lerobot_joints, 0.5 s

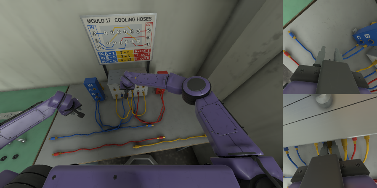R joints 95 -2 69 65 70 63 -132, 597 113 983, 36 21 -91, 14 -98 -17, 15. L joints 141 97 31 131 25 103 -126, 412 417 1000, 27 29 -92, 74 -67 0, 31. Torso joints 829. Base. Head 0 52. Camera 120 -2 1538, 62 0 -79, 0 -100 0
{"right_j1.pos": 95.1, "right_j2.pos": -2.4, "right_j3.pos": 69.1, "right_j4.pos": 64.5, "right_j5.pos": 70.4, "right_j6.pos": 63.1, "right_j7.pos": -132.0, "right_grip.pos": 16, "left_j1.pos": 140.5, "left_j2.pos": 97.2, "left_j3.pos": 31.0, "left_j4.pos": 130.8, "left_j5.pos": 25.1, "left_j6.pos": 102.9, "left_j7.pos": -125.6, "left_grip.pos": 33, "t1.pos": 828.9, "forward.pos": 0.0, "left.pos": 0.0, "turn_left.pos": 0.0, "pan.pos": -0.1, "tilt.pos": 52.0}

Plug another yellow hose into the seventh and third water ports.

{"right_j1.pos": 94.8, "right_j2.pos": -2.6, "right_j3.pos": 69.1, "right_j4.pos": 63.9, "right_j5.pos": 69.8, "right_j6.pos": 61.9, "right_j7.pos": -131.5, "right_grip.pos": 1, "left_j1.pos": 140.7, "left_j2.pos": 96.6, "left_j3.pos": 30.6, "left_j4.pos": 130.3, "left_j5.pos": 25.7, "left_j6.pos": 102.2, "left_j7.pos": -125.3, "left_grip.pos": 33, "t1.pos": 828.9, "forward.pos": 0.2, "left.pos": 0.0, "turn_left.pos": 0.0, "pan.pos": 0.1, "tilt.pos": 51.9}
